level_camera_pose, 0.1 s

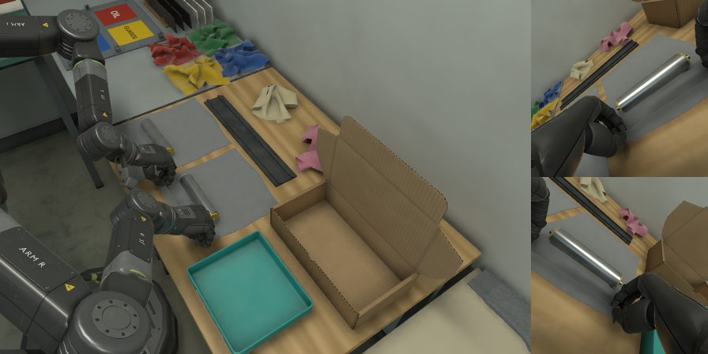R -165 822 527, 1 100 1, 84 -2 55, 0, tips 17 45 122, 24 56 125, 4 53 124, -12 50 121, -28 52 110. L -268 821 692, 2 100 1, -84 2 -54, 0, tips 15 -44 122, 20 -56 125, 4 -54 124, -13 -51 121, -28 -53 109. Base. Camera 841, 0 76 65, 100 0 0
R459705382501600501584498555000t500500500i500500500m500500500r500500500l500500500 L433705423502600501416502446000t500500500i500500500m500500500r500500500l500500500 B500500500

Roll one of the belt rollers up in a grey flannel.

R460703382502600501584498555000t502523488i496484493m500494497 L434703424502600501416502445000t504475487i500517493m501506497r500501500
